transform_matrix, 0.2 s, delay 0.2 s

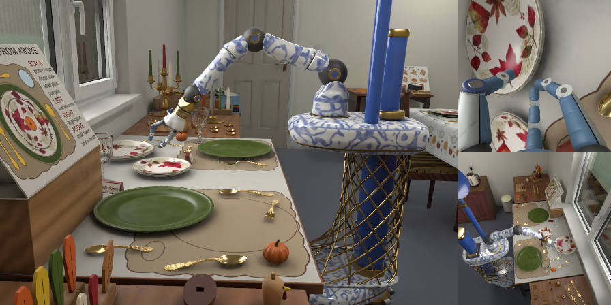R 754 -5 53, 56 -1 -83, -83 2 -56, 24, tips 0 -45 147, 7 4 146, -7 4 146. Base. Camera 477 1662 457, -1 -97 -25, -100 0 2
matrix: -0.022 -0.830 0.557 0.754 -1.000 0.017 -0.013 -0.005 0.001 -0.557 -0.831 0.053; gripper: 0.024; thumb: 0.000 -0.045 0.147; index: 0.007 0.004 0.146; middle: -0.007 0.004 0.146
base: 0.000 0.000 0.000

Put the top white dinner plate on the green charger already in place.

matrix: -0.023 -0.829 0.559 0.772 -1.000 0.019 -0.013 -0.008 0.000 -0.559 -0.829 0.043; gripper: 0.022; index: 0.005 0.003 0.146; middle: -0.006 0.003 0.146
